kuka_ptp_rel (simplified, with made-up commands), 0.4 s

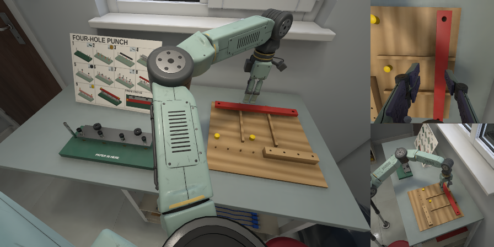R joints -42 110 90 75 70 96 40, 811 33 116, -2 1 -100, 96 29 -2, 47. Torso joints 555. Base. Camera 228 35 505, 62 30 -73, 43 -90 0

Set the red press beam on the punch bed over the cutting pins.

PTP_REL {A1 8.33, A2 -2.15, A3 2.76, A4 -7.77, A5 1.89, A6 -0.46, A7 0.02}
